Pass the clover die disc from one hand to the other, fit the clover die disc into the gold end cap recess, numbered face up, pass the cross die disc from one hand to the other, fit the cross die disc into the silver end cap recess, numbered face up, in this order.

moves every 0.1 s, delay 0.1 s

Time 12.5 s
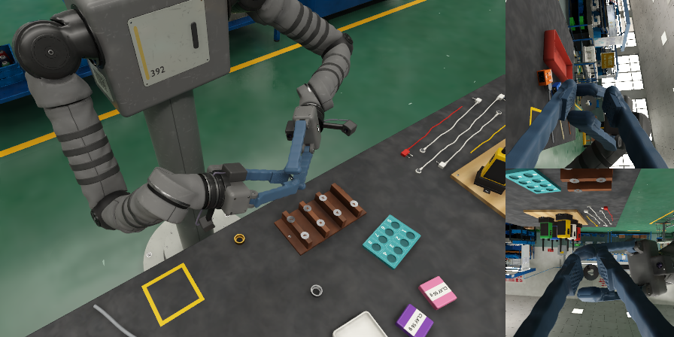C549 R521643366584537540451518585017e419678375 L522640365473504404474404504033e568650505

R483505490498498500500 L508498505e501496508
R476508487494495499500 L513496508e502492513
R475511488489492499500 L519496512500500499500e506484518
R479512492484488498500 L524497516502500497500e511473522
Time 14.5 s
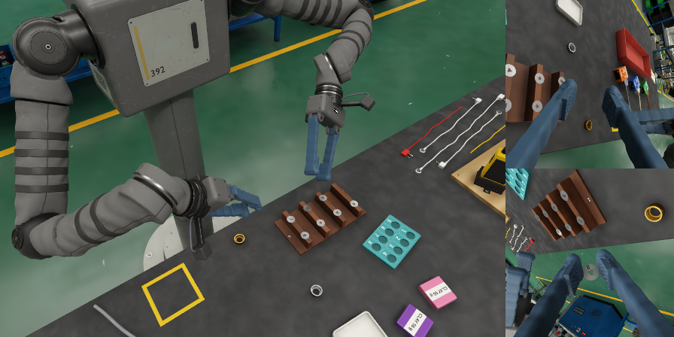C549 R500659362559571538425566493017e394661347 L536651376483548414434430474033e579627510

R489511499479484498500 L505512505510500488500
R489511499479485498500 L505512505511500488500
R490511499479485498500 L506512505511501488500
R490511499479485498500 L506512506511501488500e506492482
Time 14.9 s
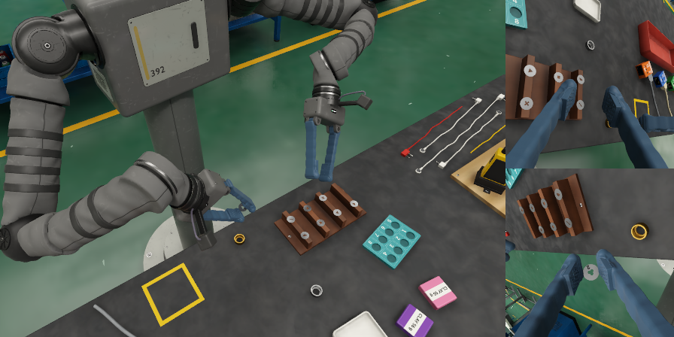C549 R496663362555578529431562463017e390656343 L538656378490561421424444466033e581626504

R490510499479484498500 L506512506510501487500e507490481
R489511499479484498500 L505512506510500487500e506490480
R490511499479484498500 L505512506510500487500
R490510499479485498500 L506512505510500488500
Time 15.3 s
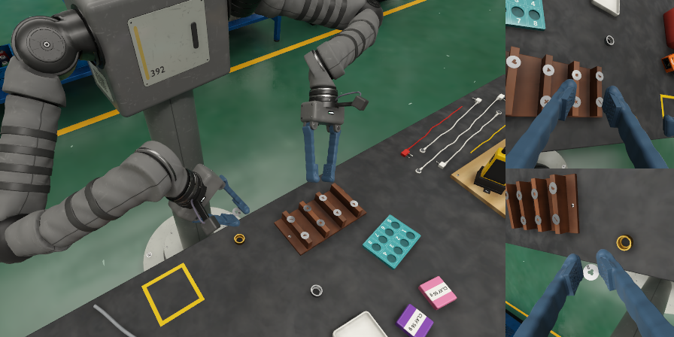C549 R494666361552583521439553441017e387652341 L540659380498569427418457462033e582623500

R490510499479485498500 L506512505510500488500
R490510499479485498500 L506512506511500488500
R490510499480485498500 L505511506511501488500
R490510498480485498500 L506511506511501488500
